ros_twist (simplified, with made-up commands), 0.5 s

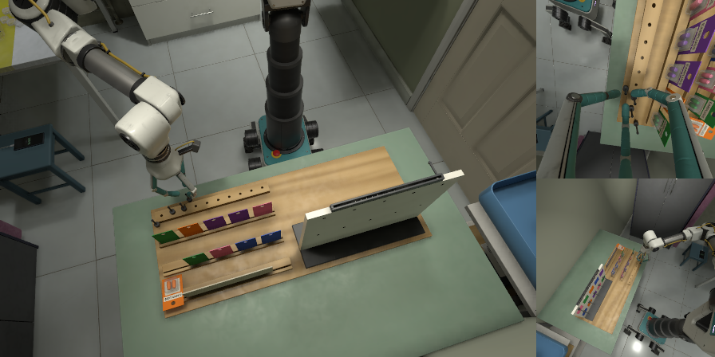R 456 -360 91, 0 0 -100, 98 -20 0, 24, tips 0 -18 199, 16 9 199, -16 9 200. Base. Camera 851 -149 889, -44 3 -90, 13 99 -4

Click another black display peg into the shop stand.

twist: {linear: {x: 0.001, y: -0.001, z: -0.025}, angular: {x: 0.00, y: 0.00, z: 0.00}}
gripper: {position: 0.024}
thumb: {thumb_x: 0.000, thumb_y: 0.000, thumb_z: 0.000}
index: {index_x: 0.000, index_y: 0.000, index_z: 0.000}
middle: {middle_x: 0.000, middle_y: 0.000, middle_z: 0.000}
cmd_vel: {linear: {x: 0.000, y: 0.000}, angular: {z: 0.000}}
